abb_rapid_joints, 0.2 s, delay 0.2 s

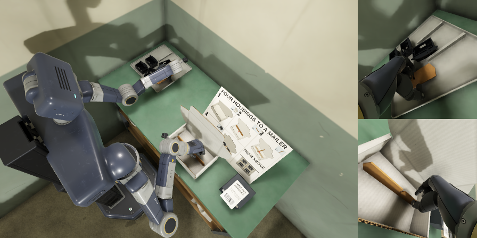R joints 88 47 -105 131 7 -87 32, 394 -300 880, 4 -36 -93, 100 -4 6, 7, tips 15 31 125, 15 62 126, 6 43 74, -10 40 66, -21 39 60. L joints -12 54 2 42 -39 -102 95, 614 222 826, 0 0 -100, 0 -100 0, 24, tips 16 -20 107, 16 -74 108, 6 -44 65, -10 -42 58, -22 -41 52. Torso joints 551. Base. Camera 93 -473 1906, 32 33 -89, 75 -66 2
T_ROB_R: MoveAbsJ [88.2,47.5,-105.4,130.6,6.9,-87.1,32.2], vmax, fine, tool0;
T_ROB_R: g_MoveTo 7.2;
T_ROB_R: Set_thumb [15.1,30.6,124.7];
T_ROB_R: Set_index [15.5,62.3,125.9];
T_ROB_R: Set_middle [6.5,43.3,74.0];
T_ROB_R: Set_ring [-9.9,39.8,65.6];
T_ROB_R: Set_little [-21.5,39.1,59.9];
T_ROB_L: MoveAbsJ [-11.8,54.3,2.0,42.3,-38.7,-101.7,94.5], vmax, fine, tool0;
T_ROB_L: g_MoveTo 24.2;
T_ROB_L: Set_thumb [15.8,-19.7,106.7];
T_ROB_L: Set_index [16.4,-73.7,107.7];
T_ROB_L: Set_middle [6.5,-44.1,65.2];
T_ROB_L: Set_ring [-10.4,-41.7,58.0];
T_ROB_L: Set_little [-21.7,-40.8,52.5];
Set_torso [551.3];
Set_base [0.0,0.0,0.0];

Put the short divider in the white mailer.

T_ROB_R: MoveAbsJ [80.7,53.3,-84.0,135.9,28.0,-98.8,22.4], vmax, fine, tool0;
T_ROB_R: g_MoveTo 7.3;
T_ROB_R: Set_thumb [15.1,30.2,124.7];
T_ROB_R: Set_index [15.4,62.8,125.9];
T_ROB_R: Set_middle [6.4,43.3,74.1];
T_ROB_R: Set_ring [-9.9,39.8,65.5];
T_ROB_R: Set_little [-21.2,39.2,59.9];
T_ROB_L: MoveAbsJ [-14.4,51.5,1.0,57.8,-39.7,-107.4,93.1], vmax, fine, tool0;
T_ROB_L: g_MoveTo 9.5;
T_ROB_L: Set_thumb [16.2,-22.9,106.4];
T_ROB_L: Set_index [17.4,-68.7,106.7];
T_ROB_L: Set_middle [6.5,-45.0,64.2];
T_ROB_L: Set_ring [-10.6,-41.9,57.8];
T_ROB_L: Set_little [-21.3,-40.6,53.0];
Set_base [0.0,-0.1,0.0];
